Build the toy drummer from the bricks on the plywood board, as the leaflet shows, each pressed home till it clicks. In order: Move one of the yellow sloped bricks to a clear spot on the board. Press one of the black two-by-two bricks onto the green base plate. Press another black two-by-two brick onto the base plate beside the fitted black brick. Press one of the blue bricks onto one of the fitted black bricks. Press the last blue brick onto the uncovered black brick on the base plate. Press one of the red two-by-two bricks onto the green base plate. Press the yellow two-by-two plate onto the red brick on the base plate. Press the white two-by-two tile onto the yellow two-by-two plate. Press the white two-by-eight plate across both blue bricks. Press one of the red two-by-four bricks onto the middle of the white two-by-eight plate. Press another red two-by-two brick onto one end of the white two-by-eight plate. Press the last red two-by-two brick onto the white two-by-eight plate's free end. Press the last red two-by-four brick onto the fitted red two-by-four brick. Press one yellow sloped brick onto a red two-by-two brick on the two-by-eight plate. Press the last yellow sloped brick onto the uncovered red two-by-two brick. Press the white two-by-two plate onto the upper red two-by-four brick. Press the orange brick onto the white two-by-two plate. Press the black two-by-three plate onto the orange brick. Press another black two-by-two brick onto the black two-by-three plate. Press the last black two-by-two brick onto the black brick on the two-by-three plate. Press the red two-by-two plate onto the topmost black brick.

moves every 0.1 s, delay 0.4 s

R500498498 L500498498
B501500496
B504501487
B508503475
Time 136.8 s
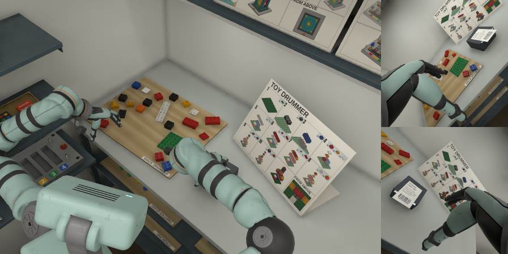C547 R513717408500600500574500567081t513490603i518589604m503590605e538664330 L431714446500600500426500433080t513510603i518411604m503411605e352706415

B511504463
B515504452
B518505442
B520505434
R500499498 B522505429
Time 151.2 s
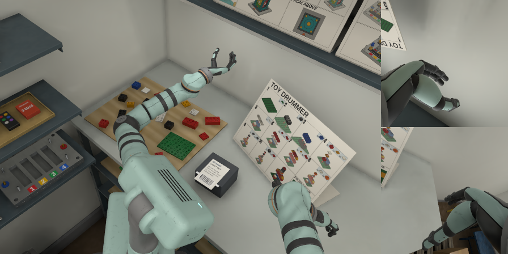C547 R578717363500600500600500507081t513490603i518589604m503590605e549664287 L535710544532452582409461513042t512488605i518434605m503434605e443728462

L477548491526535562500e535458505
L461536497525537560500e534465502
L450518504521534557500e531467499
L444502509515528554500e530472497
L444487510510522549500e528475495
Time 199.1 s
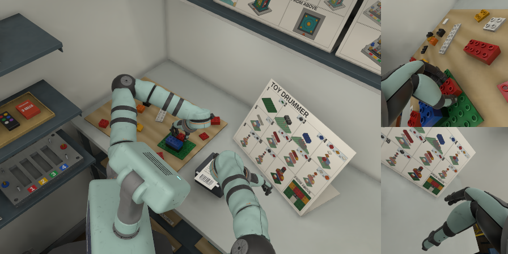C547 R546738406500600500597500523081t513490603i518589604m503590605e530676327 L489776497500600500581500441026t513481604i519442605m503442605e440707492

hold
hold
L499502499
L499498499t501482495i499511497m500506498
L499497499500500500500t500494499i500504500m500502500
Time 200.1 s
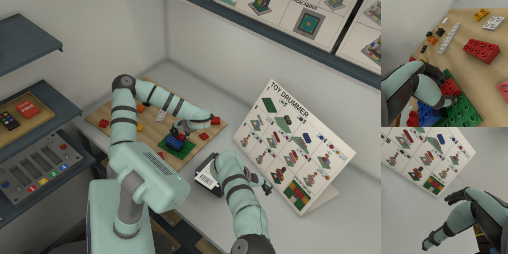C547 R546738406500600499597500523081t513490603i518589604m503590605e530676327 L489777497500600500581500441027t513481604i518441605m503441605e440707492

L498495499m500495500
L499492499
L499484499t500501500
L499478499
L499484498i499500500
L499493498
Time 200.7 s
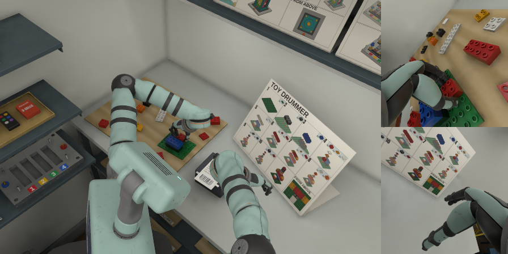C547 R546738406500600500597500523081t513490603i518589604m503590605e530676327 L489776497500600500581500441037t513486605i518436605m503436605e439706492

hold
hold
hold
hold
Li500499500
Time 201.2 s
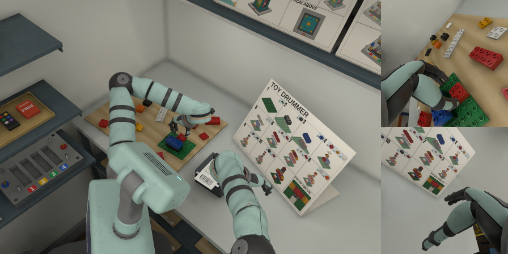C547 R546738406500600500597500523081t513490603i518589604m503590605e530676327 L489769497500600500581500441040t513487605i518434605m503434605e438703490

Lt500505501i499493501m500509496
Lt500514501i498485501m501522483
Lt500520499i496480499m502527467
Lt500518498i496483498m502519463
Lm501509474
hold
Lm500501496
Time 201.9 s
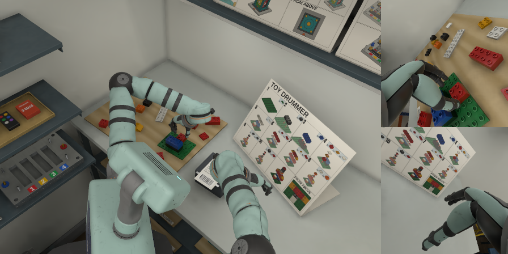C547 R546738406500600500597500523081t513490603i518589604m503590605e530676327 L489769497500600500581500441044t513492606i517428606m503444601e438703490

Lm500500498
hold
L499495505500501500500t500495501i500506501
L500491515500503500500t500491500i500511496e497499499
L501493527500506500500t500489495i500512492e496500499
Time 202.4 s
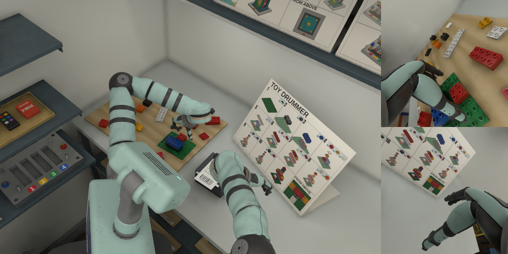C547 R546738406500600500597500523081t513490603i518589604m503590605e530676327 L489769497500600500581500441059t513510603i513412604m505464563e438703490

L502499539500508500500t500487489i500509489
L503505547501509500500t500489487i500508488
L503507549501510499500t500493491i500503494
L504507549501510499500t500496495i500503496
L504506548501510499500t500499500i500501500
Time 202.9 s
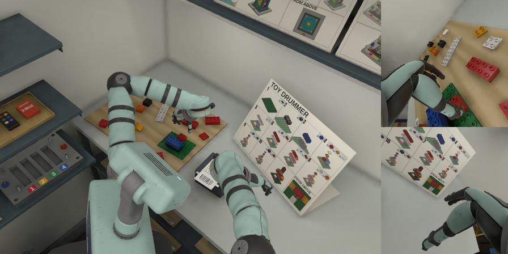C547 R546738406500600500597500523081t513490603i518589604m503590605e530676327 L489767506500600499577500436042t513500602i513426601m505464563e437703490

L503506548502510499500t500495500i501506499m500500498
L503507548502510499500t500499500i500500499m500499500
L503509544501509500500t500493498i501506498m500500499
L502513535501508500500t500501499i500498500m500500501
L501512522502505499500
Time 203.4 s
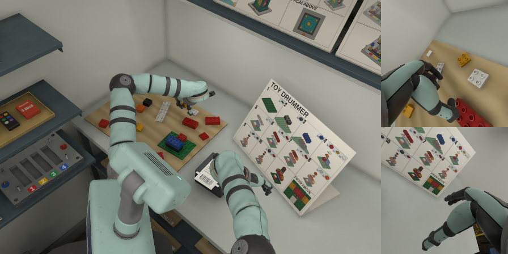C547 R546738406500600500597500523081t513490603i518589604m503590605e530676327 L491772533500600498565499424030t513490592i513432592m505464562e438705491

L500505509
hold
hold
L499498499
L499502499
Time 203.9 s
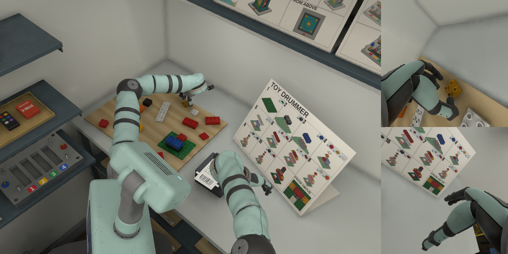C547 R546738406500600500597500523081t513490603i518589604m503590605e531676327 L492778552500600499554499416027t513488591i513433591m505463562e442714494

L499507499
L500509499t501495500i500505500
L500508499
L499505498i500505500
Lt500497500i500505500
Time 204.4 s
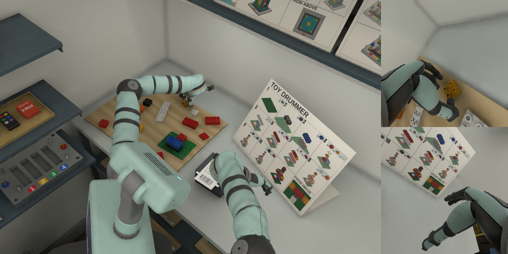C547 R546738406500600500597500523081t513490603i518589604m503590605e530676327 L492779552500600500554500416028t513489591i513433591m505463562e443714494

Li501505500
Li501505500
Lt500504500i501505500
Lt500501499i500501499
Lt500497499i500502499m500500498
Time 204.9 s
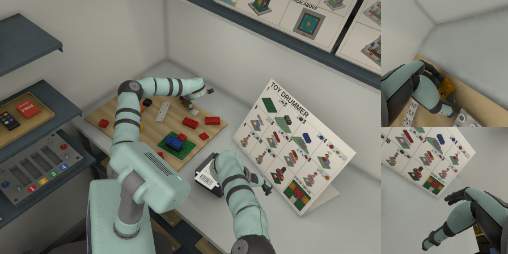C547 R546738406500600500597500523081t513490603i518589604m503590605e530676327 L492783552500600500554500416020t514484591i514439592m505463562e443716495

L499498499t500493498i500503498m500500497
Lt500494499i500505498
Lt501494499i501507498m500500497
Lm500500497
L499494499
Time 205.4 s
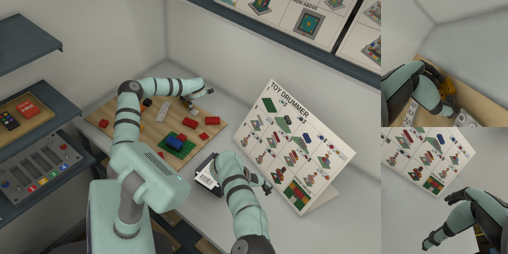C547 R546738406500600500597500523081t513490603i518589604m503590605e530676327 L492783552500600500554500416018t513484590i514442591m505463561e443716495

L499486499m500500497
L498478491500499500500
L497473478500496500500
L496476466500493500500t499495498m500500498
L495485457500491500500
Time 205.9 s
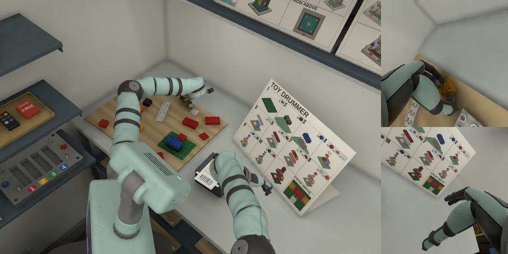C547 R546738406500600500597500523081t513490603i518589604m503590605e530676327 L492780552500600500554500416016t514482591i514443591m505463557e443715495

L495493452500490500500
L495496451499489501500m500499498
L494496451499489501500
L494496450499489500500
L494496450499489500500
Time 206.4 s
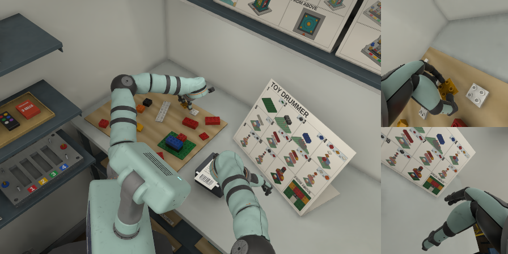C547 R546738405500600500597500523081t513490603i518589604m503590605e530676327 L491772537501600501563500422016t514482591i514443591m505463554e439707492

L495496450499489501500
L495499455499490501500
L496503465498492500500
L497504478498495500500
L498502490
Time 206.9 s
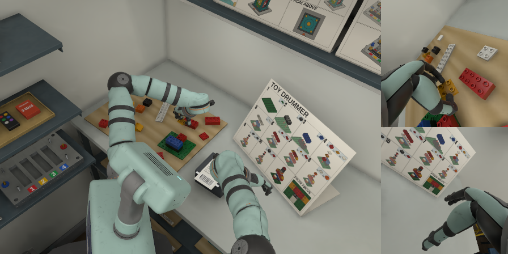C547 R546738406500600500597500523081t513490603i518589604m503590605e530676327 L489770510501600501577500437017t514482591i514443591m505462552e437703490

L498499497
hold
hold
L500500498500501500500
L500501499500502500500
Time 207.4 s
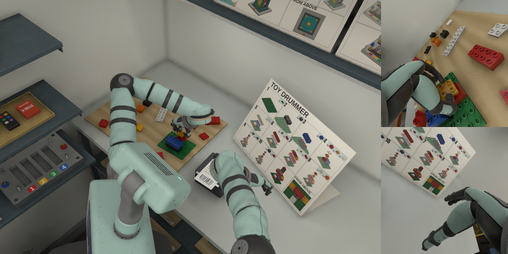C547 R546738406500600500597500523081t513490603i518589604m503590605e530677327 L489772498500600500583500444017t514482591i514443591m505462552e439705491

L499502499500502500500
L499503499
L499503499
L499503499
L499502499
L499501499
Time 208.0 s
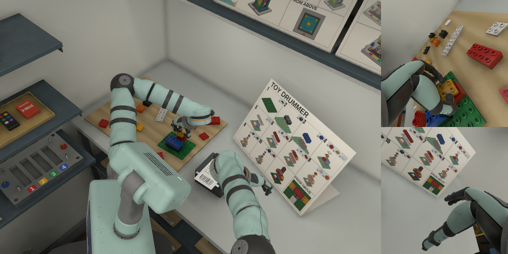C547 R546738406500600500597500523081t513490603i518589604m503590605e530676327 L489773497500600500582500443017t514482591i514443592m505462552e439705491

L498501499
L499502499
hold
hold
L499500499t499496498i501505498
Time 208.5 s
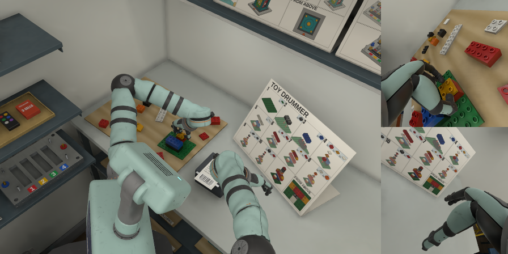C547 R546738405500600500597500523081t513490603i518589604m503590605e530676327 L489775497500600500582500443017t514482591i514442591m505462552e439706492

L498499499t500499500i501502500
L498498499t500501500i500499500
Lt500502500
L499498499t499503500i499497500
L499497499t499503500i499497500
L500494498t499505500i499493500m500501504
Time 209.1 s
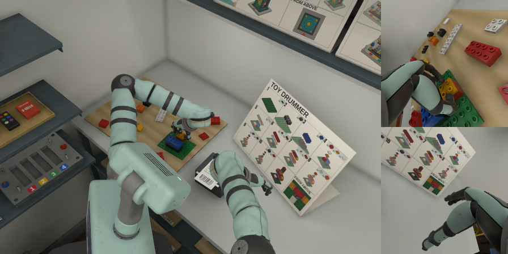C547 R546738406500600500597500523081t513490603i518589604m503590605e530677327 L489775497500600500582500443017t514482591i514442591m505462552e439706492

L500491498t500497499i500503500m500501510
L500492498t501494499i501505500
L499494499t501492499i501505500
L499496499t501496500i501505500
Lt500498500i500503500
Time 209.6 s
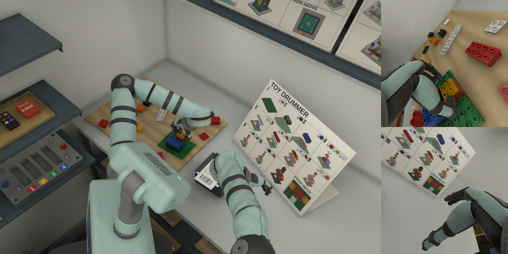C547 R546738406500600500597500523081t513490603i518589604m503590605e530676327 L489774497500600500582500442023t513486591i513437592m505463554e439706491

L499500499t500499500
L499501499t500498500
L498504499t500499500
L498506499t500499499i500503499m500500499
L499506499t500499500i500501500m500500501
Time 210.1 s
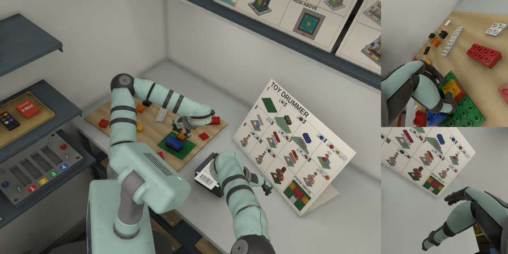C547 R546738406500600500597500523081t513490603i518589604m503590605e530676327 L489772497500600500582500442012t514479591i515445592m505463562e439705491

L499504499i500502499m501500500
L499505498t501496499i501503499m500500499
L499507499t501494499i501505499m500500497
Li501505499
L500504500500500500500m500500497
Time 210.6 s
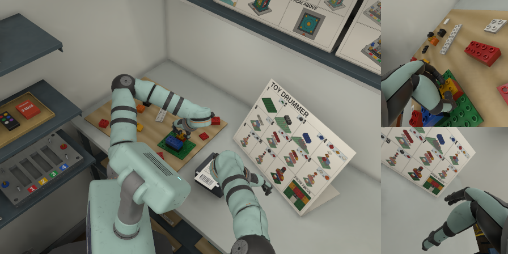C547 R546738406500600500597500523081t513490603i518589604m503590605e530676327 L489775497500600500582500443009t514477590i515446591m505463562e439707492

Lm500500497
hold
Lt500497500i500504500
L500498500t500499500i500501500m500500501
L500492500t500501500i500499500
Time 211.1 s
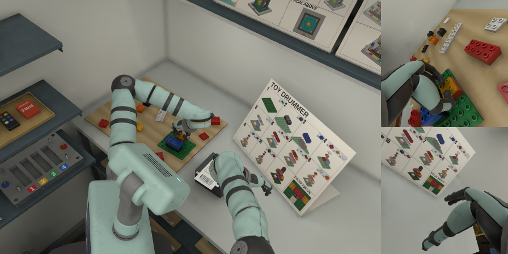C547 R546738405500600500597500523081t513490603i518589604m503590605e531677327 L489776497500600500582500443007t514475589i515447590m505463559e440707492

L499487500t500502500
L497485500t500500499i500500499
L491487510t500504500i500496500m500500502e492491496
L485491523t499509501i498490501m500500503e487488494
L480495534t498511502i498487502m500500503
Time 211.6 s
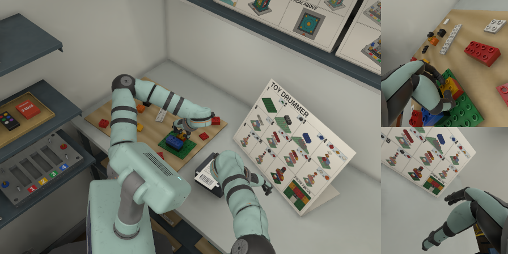C547 R546738406500600499597500523081t513490603i518589604m503590605e531677327 L489774497500600500582500443007t514475589i515447590m505463558e440707492

L476499541t498510501m500500502
L475500543501499500500
L475499542t500503500i500498500m500500501
L475499542t501501500i500499500
L475499542501500500500i500499500
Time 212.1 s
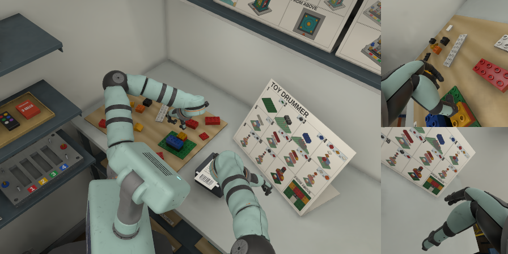C547 R546738406500600500597500523081t513490603i518589604m503590605e530676327 L482770509500600499582499443022t513485591i513436591m505463561e434700488

L475499543
L475499543
L475499543501499500500e502510506
L475500543
L475500543
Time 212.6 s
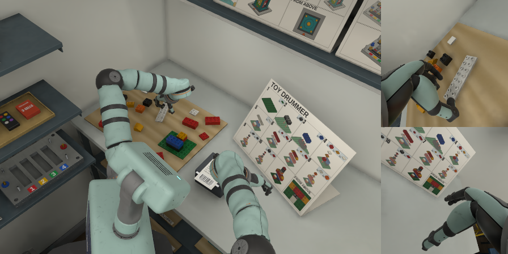C547 R546738406500600500597500523081t513490603i518589604m503590605e530676327 L468771533500600499583499444028t513489591i513433591m505463562e429695484

L475499542
L475499542
L476502541
L482512531
L488520520
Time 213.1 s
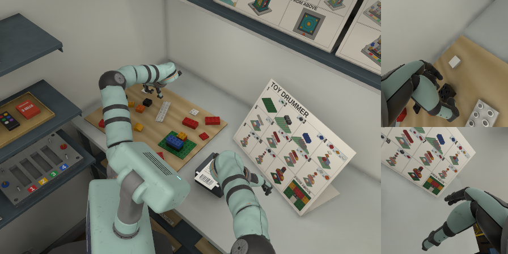C547 R546738406500600500597500523081t513490603i518589604m503590605e531676327 L454771557500600499583499445028t513489591i513433591m505463562e431699487

L494514509
L498504502
hold
L500498498501499500500
hold
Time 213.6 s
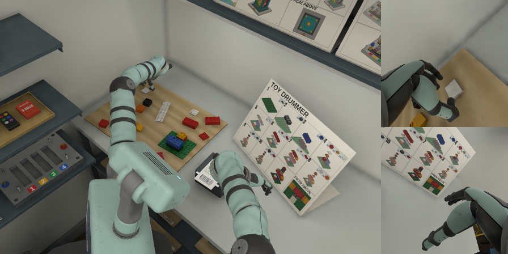C547 R546738406500600500597500523081t513490603i518589604m503590605e531676327 L445778574500600499583499444028t513489591i513433591m505463562e437710493

hold
hold
hold
L499504498
L499510498t500497500i500503500
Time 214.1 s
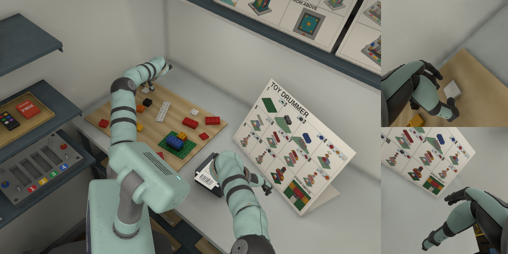C547 R546738406500600500597500523081t513490603i518589604m503590605e531676327 L445778574500600500584500445028t513489591i513433591m505463562e438711493

L499510498t501495500i501505500
L499507499
L499503499500501500500t501496500i501505500
Li500505500
hold
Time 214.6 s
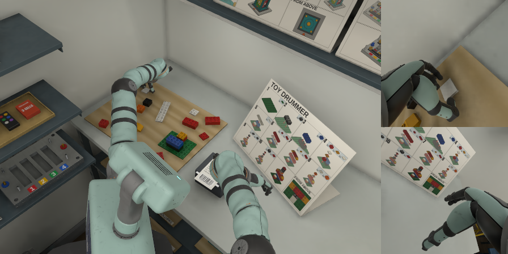C547 R546738406500600500597500523081t513490603i518589604m503590605e531676327 L445781574500600500584500445027t513488591i513434591m505463562e438713494

Lt499504500i500505500
Li500505500
hold
Li501505501
Li500505500
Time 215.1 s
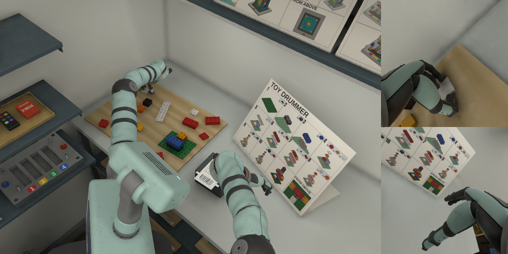C547 R546738406500600500597500523081t513490603i518589604m503590605e531676327 L444783574500600500583500445019t514483591i514440591m505463562e439713494

hold
Lt500499500i500501500
Lt500496499i500502499m500500499
Lt501493499i501504498m500500497
Lt501493498i501506497
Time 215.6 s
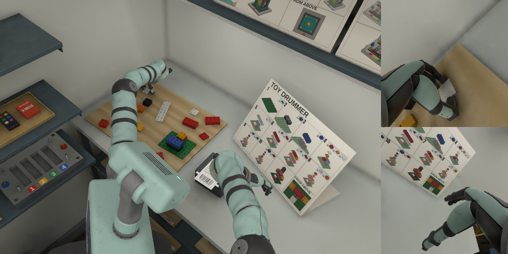C547 R546738406500600500597500523081t513490603i518589604m503590605e531676327 L444783574500600500583500445020t513488591i514446592m505463562e439713494

Lt500495499m500500497
Lm500500497
hold
Lm500500497
L498497499
L499488498
L501478495m500500498
L508473482
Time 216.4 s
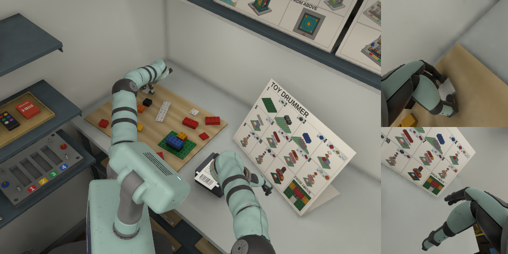C547 R546738405500600500597500523081t513490603i518589604m503590605e530676327 L445783574500600500583500444017t514484591i514444592m505463558e439713494

L516475468
L521482458m500499498
L524491453e488484490
L525495451
L526496452
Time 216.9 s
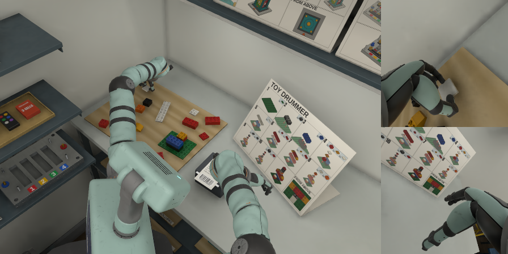C547 R546738406500600499597500523081t513490603i518589604m503590605e531676327 L446776571500600500583500445017t514484592i514444592m505463555e436708492

L525496452
L525496451
L525495451
L526495451e503503503
L526496451e506507506
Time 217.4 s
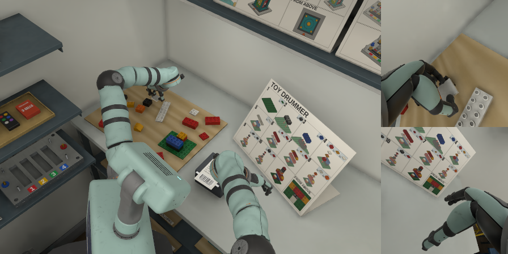C547 R546738406500600499597500523081t513490603i518589604m503590605e531676327 L460771547500600501583501444017t514484592i514444592m505462553e429697485

L526496451e510509508
L525497451e514513510
L525497452
L521500459
L516504469
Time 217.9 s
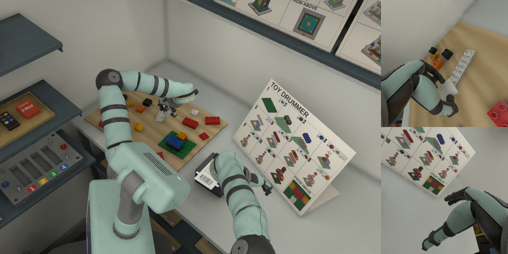C547 R546738406500600500597500523081t513490603i518589604m503590605e530676327 L475769521500600501583501444017t514484592i514444592m505462553e430696485

L508503482
L502500493
hold
hold
L500502501
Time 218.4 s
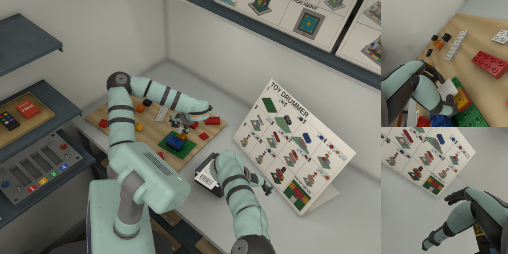C547 R546738406500600500597500523081t513490603i518589604m503590605e530676327 L488770499500600501583500444017t514483592i514444592m505462553e437703490

L501505502500501500500
L501504501
L500502499
L499501499
L499501499t498497497
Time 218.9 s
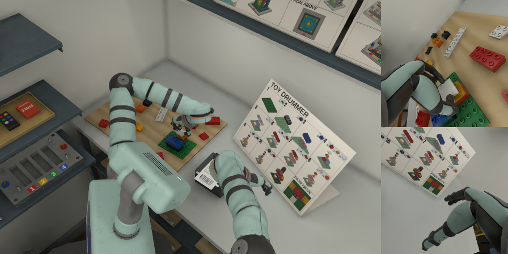C547 R546738406500600500597500523081t513490603i518589604m503590605e530676327 L488771498500600500583500445017t514484592i514444592m505462553e438705491

L499501499
L499501499
L499501499
L498502499
hold
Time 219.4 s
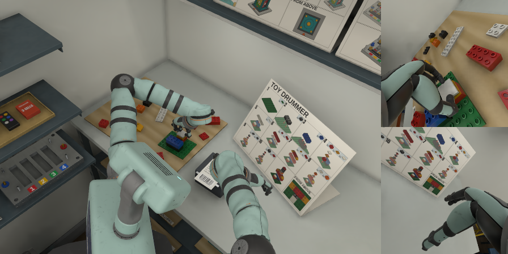C547 R546738406500600500597500523081t513490603i518589604m503590605e530676327 L489773498500600500583500444017t514484592i514444592m505462553e439706492

hold
hold
L499499499t500499500i501504499
Lt500499500i500501500
Lt500501500i500499500
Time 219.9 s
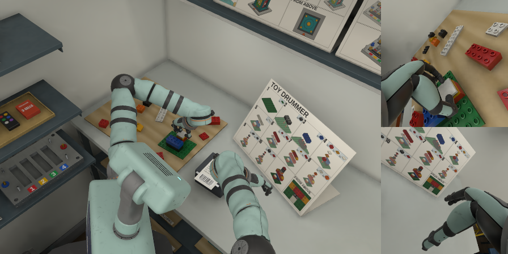C547 R546738405500600500597500523081t513490603i518589604m503590605e530676327 L489774498500600500583500444018t513483590i514444592m505462553e439706492

Lt500502500i500498500
L498498499t500503500i500497500
L499497499t498504500i500497500
L500495498500501500500t499505500i499492499m500501504
L501493497500502500500t500498500i500504499m500501510
L500493497t502490500
L500494498t502488500i500505500
L499496499t502493500
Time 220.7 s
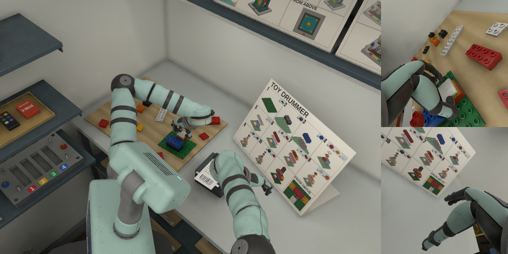C547 R546738406500600500597500523081t513490603i518589604m503590605e530676327 L489773498500600500583500444023t512487590i514440592m505462553e439706492

Lt500502499i500502499m500500499
L499499499t500504500i500502500m499500500
L499501499t500499500m499500500
L499504499m500500501
L499506499t501496500i500501500
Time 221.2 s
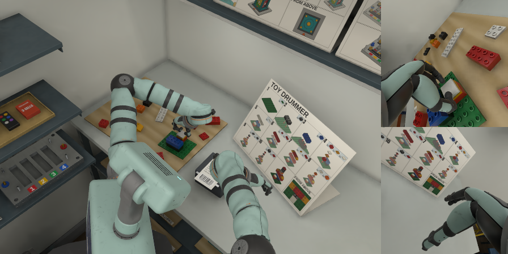C547 R546738406500600500597500523081t513490603i518589604m503590605e530676327 L490771498500600500582500442012t514478591i514443592m505463562e439706491

L499506499t500500499
L499506499t500498499i500504499m500500499
L499507499t500496499i501506499m500500497
L499508499
Lt500496500m500500497
